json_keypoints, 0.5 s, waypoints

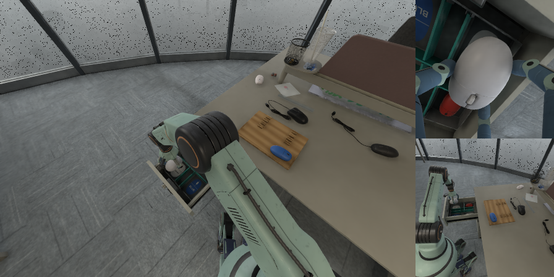R 341 466 122, -1 -1 -100, 57 82 -1, 72, tips 0 -48 146, 38 21 146, -36 20 146. Base. Head 9 57. Camera 53 221 845, 54 9 -84, 16 -99 0
{"arm": {"points": [342.4, 466.6, 241.8, 314.1, 427.7, 122.5, 367.2, 503.5, 121.1], "thumb": [0.0, -47.7, 146.5], "index": [38.2, 20.8, 146.3], "middle": [-36.4, 19.7, 145.8]}, "base": [0.0, 0.0, 0.000], "head": [0.160, 0.989]}

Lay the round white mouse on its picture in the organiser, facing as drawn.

{"arm": {"points": [341.8, 466.0, 193.7, 318.2, 433.8, 74.0, 362.7, 497.4, 73.3], "thumb": [0.0, -31.7, 143.9], "index": [29.2, 8.8, 143.3], "middle": [-27.4, 6.7, 142.8]}}
